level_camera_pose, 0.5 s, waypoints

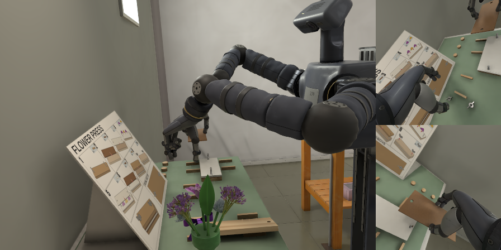R 10 282 1165, 0 100 0, -100 0 1, 52, tips 15 14 124, 23 80 126, 6 82 125, -10 42 58, -22 41 52. L -34 274 839, 0 100 0, 80 0 -60, 69, tips 15 -5 124, 24 -89 125, 6 -89 126, -10 -40 66, -22 -39 59. Base. Camera 423, -2 21 98, 100 8 0
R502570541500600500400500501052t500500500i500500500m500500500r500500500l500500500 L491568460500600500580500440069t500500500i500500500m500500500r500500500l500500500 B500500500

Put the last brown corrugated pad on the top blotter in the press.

R510582520500600501400500499038t501506500i500499500m500496500
